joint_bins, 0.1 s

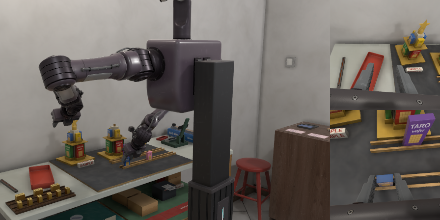R joints 56 26 -112 97 -18 -70 -49, 451 -55 56, 65 -7 -75, -11 -99 0, 35. L joints 66 88 -94 127 -9 -29 -91, 520 278 288, 80 -17 -58, -21 -98 0, 43. Torso joints 871. Base. Camera -826 1077 653, 66 -73 -19, -74 -67 1

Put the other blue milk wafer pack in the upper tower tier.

128 128 128 127 128 128 128 78 128 128 128 128 128 128 128 99 128 128 128 128
